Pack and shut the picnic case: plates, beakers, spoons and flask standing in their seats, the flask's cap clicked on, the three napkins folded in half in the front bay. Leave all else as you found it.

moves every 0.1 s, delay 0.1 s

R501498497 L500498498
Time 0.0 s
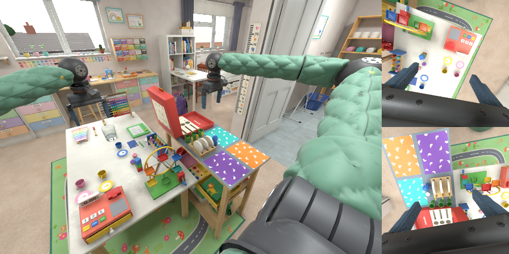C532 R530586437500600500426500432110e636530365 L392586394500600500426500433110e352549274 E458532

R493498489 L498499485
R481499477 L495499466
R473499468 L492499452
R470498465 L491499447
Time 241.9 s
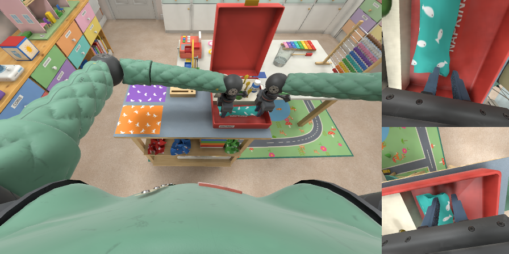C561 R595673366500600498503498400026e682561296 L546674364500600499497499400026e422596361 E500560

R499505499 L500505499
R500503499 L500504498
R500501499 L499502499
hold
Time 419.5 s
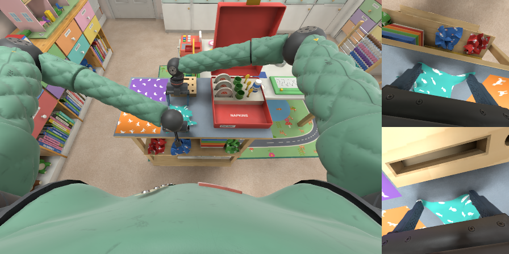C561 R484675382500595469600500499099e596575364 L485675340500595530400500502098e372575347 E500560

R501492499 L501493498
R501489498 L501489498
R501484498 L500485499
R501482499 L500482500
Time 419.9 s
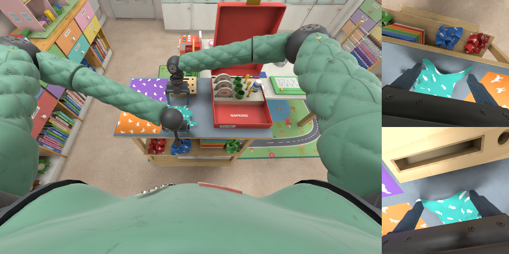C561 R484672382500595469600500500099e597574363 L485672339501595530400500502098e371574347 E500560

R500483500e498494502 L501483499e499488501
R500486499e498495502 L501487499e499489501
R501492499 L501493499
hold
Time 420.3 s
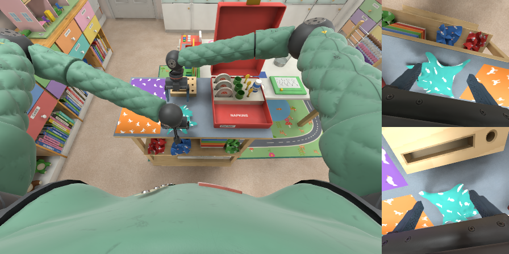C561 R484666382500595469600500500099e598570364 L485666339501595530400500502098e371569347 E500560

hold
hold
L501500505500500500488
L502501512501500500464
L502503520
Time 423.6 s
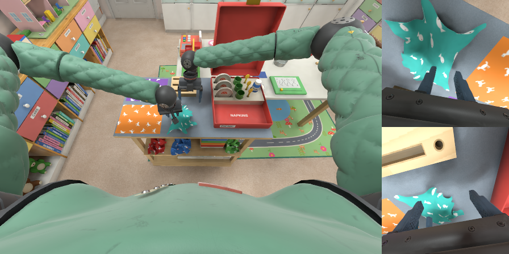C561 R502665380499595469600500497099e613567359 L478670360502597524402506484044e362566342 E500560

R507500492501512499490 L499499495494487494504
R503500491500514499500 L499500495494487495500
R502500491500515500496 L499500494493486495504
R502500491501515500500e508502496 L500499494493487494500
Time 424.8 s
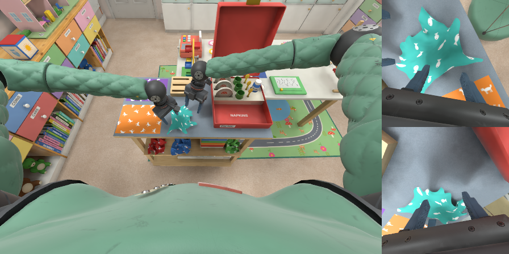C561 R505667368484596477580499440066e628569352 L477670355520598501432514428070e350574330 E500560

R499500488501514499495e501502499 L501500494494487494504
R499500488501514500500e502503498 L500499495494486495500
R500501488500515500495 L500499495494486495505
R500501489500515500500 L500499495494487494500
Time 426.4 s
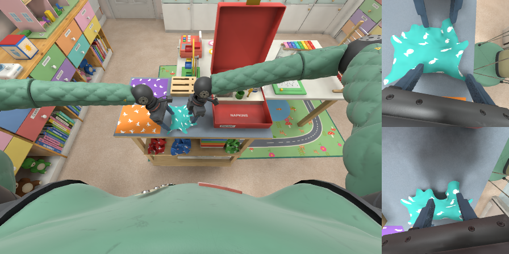C561 R503669355477597493530500404047e634573348 L476670350545589494486500401090e338582315 E500560

hold
R502506501500498500506 L500504502500499500507
R503513503500497500500e495505502 L500509504499498500500
R503515502 L501511503
R501511501500499500500 L501509501500499500500
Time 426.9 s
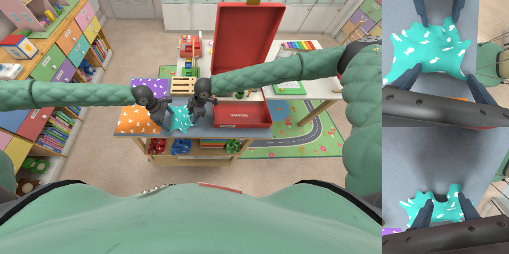C561 R504672356477597492532500405053e634574348 L476672351545589494488500401097e339583315 E500560

R501509499 L501508499
R501507499 L500507499
R501505499 L500506498
R501506499500500500503 L500507499
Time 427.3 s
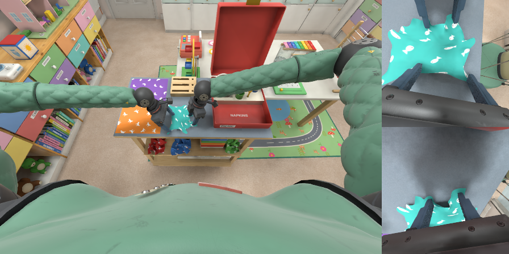C561 R504676357477597492533500406053e633576348 L476675352545589495489500401097e339585315 E500560

R503506498500502499500 L499507499500500501500
R505506498500503499506 L498507499500499502500
R506506498500504499500 L497507499
R506506498500504499503 L497507500501499502500
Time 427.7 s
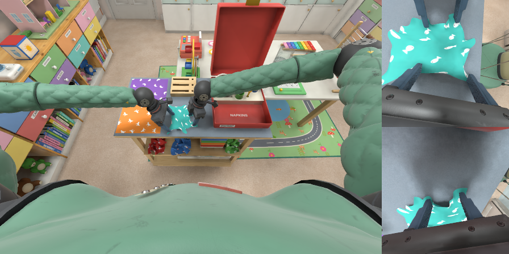C561 R504676357477597493531500405059e633576349 L476675353545589495489500401097e339585316 E500560

R507506498500504499500 L496507500501499503500
R507506498500504499503 L496507500500499503503
R507506498500504499500 L496507500
R507506497500503498504 L496507500501499503500
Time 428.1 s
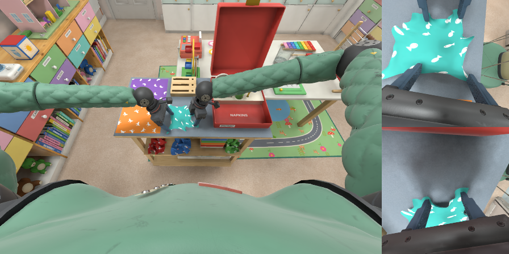C561 R506676357478597494525500403065e635577348 L475675353544590495490500400097e339585316 E500560

R507506497500503498500 L496507499
R506506497500503499503 L496507499500499503500
R507506497500503499500 L496507499
R507506497500503498503 L496507499501499503500
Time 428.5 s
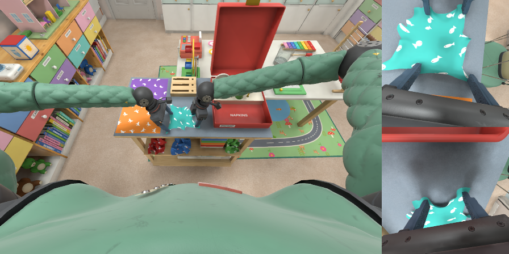C561 R508676357479598495521500402071e637577347 L474675353542590496492500400100e339585316 E500560

R507506498500503498500 L496507500
R507506498500503499504 L496507500500499503503
R507506498500502499500 L496507500500499503503
R507506498500502498503 L496507500
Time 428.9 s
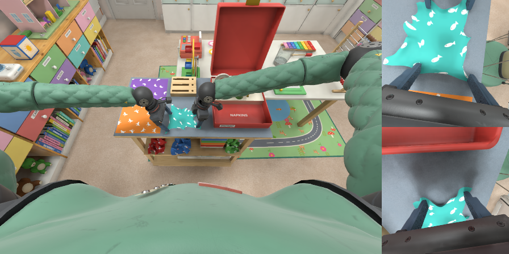C561 R510676357480598497517500401077e638577346 L473675354541591497493500400100e338584316 E500560

R507506498500502498500 L496507500500499502500
R507506498500503499504 L495507500500499503500
R508506497500503499500 L496507500500499503500
R507506497500502498503e500501500 L496507499500499503500
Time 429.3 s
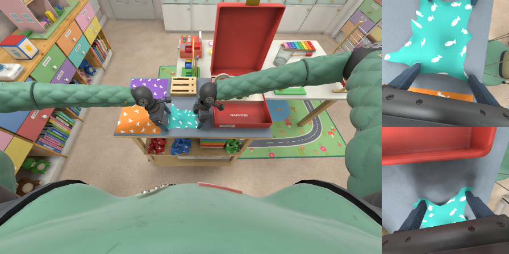C561 R512676356481598497514500401084e639577345 L472675354539592498494500400102e338584316 E500560

R507506497500502498500e499500501 L496507500
R507506498500502498504 L495507500500499503503e503500504
R507506497 L495507500500498503500e503500504
R507506497500502499503 L496507500
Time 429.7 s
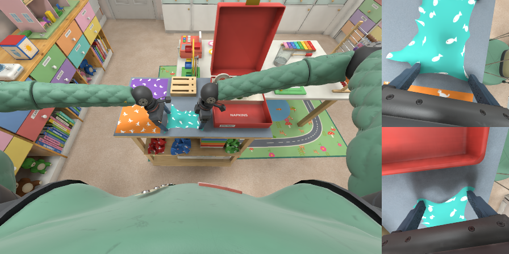C561 R514676356482598498511500401090e640576345 L471675355538593498495500400102e338583316 E500560

R508506497500502499500 L496507500500499503500
R508506497500502498504 L495507500
R508506497 L495507500500499503500
R507506498500501498500 L495507500
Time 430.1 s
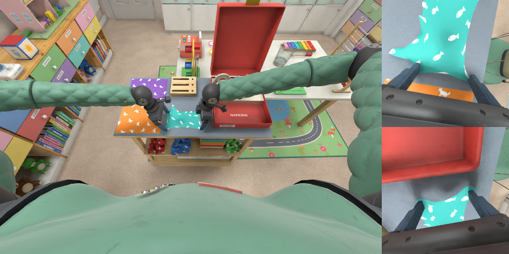C561 R516676356483599499508500400095e641576344 L470675355536593499496500400104e338583316 E500560

R506506498
L496507499500499502500
hold
hold
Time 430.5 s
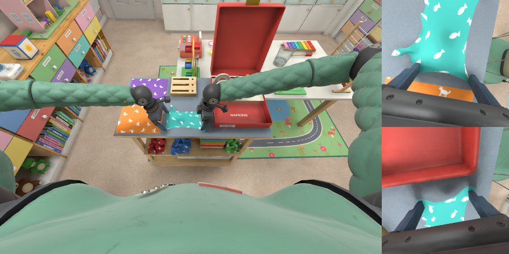C561 R517676355484599499507500400096e642575343 L469675355536593499497500400104e338582316 E500560

hold
R505506498500501499503
R507506498500501498504 L497507500500499502503
R508506498500501498500
R508506498500501498503 L496507499500499503500
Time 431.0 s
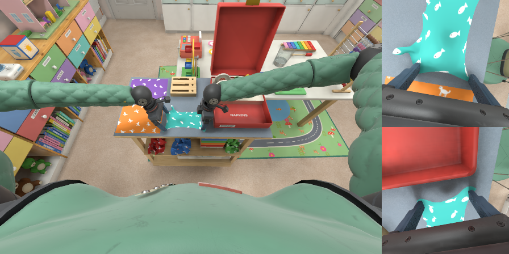C561 R517676355484599499506500400098e643575343 L469675355535593499497500400105e338582316 E500560

R508506498500501498500 L496507499
R508506498500501498503
R508506498500502498500 L496507499
R508506498 L496507499500500503500
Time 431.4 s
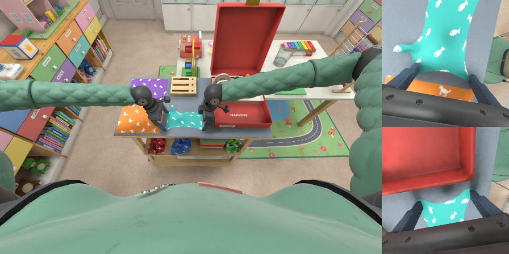C561 R519676355485599499505500400102e644575342 L469675355535594499498500400106e338582316 E500560

R508506498500501498500 L495507499
R508506498500501497504 L496507499500499503503
R508506498 L496507499
R508506498500501498500 L496507499
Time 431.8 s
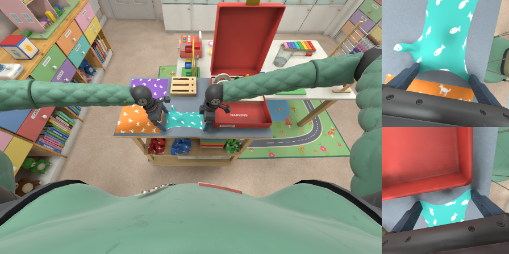C561 R521676355486599500503500400105e644575342 L468675355534594499498500400106e338582316 E500560

R509506498500502498500 L496507499
R509506498500502498504 L496507499
R508506498500501498500 L496507499500500503500
R507506498501500498500 L496507499
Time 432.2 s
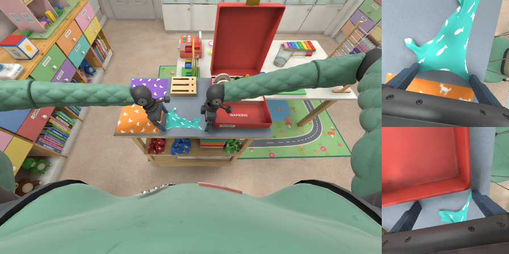C561 R523676355488599499500499400109e646575341 L468675355533594499498500400108e337582315 E500560

hold
hold
hold
hold
hold
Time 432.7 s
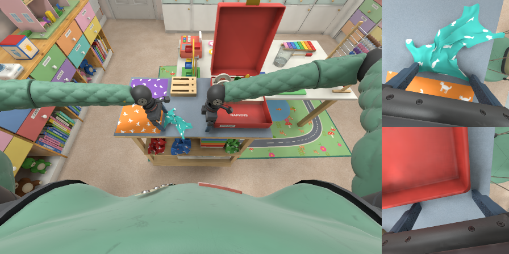C561 R524676355488599500500500400109e646575340 L467675355532595499498500400109e338582316 E500560

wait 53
R502499498
R500493498
R494487498500501499500
R489484496500503500490e491494508
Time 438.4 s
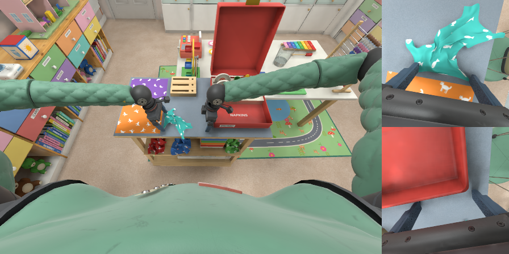C561 R523674354489599500500500400109e646574340 L466675355531595499498500400109e337582315 E500560

R486487494501508502500
R485492493502512503481
R483497491502515504500
R481499490502516504492
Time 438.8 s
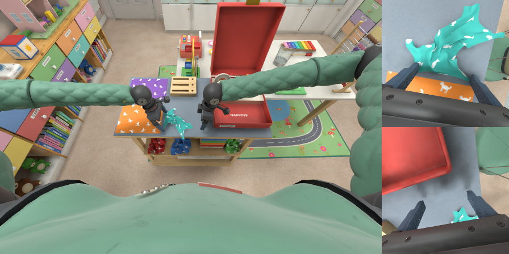C561 R517670352487599503487501401090e644574342 L467675355531595499498500400109e337582315 E500560

R480500489502516504500
R481500490502516504491
R482500490502516504500
R481500489502516504491e488518503
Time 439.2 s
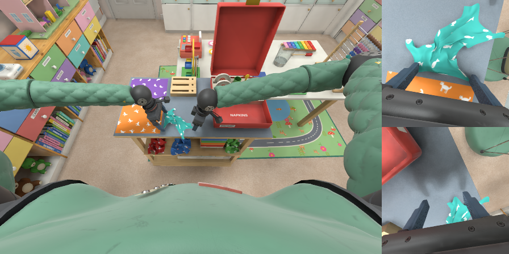C561 R509670348482598510463503407073e640582343 L467675355531595499498500400109e337582315 E500560

R481499490502516504500
R482499490502516505492
R483500490502515504500
R484500491502514504497
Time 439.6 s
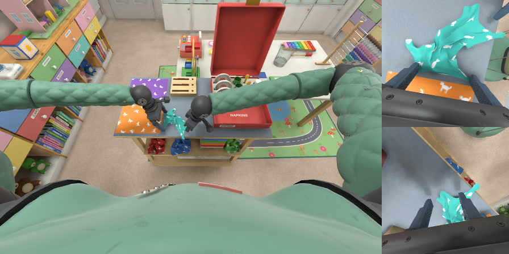C561 R501671344480596517442502419056e635590343 L467676355531595499498500400109e338582315 E500560

R488499493501510503500
R492499495501507502500
R496499497
hold
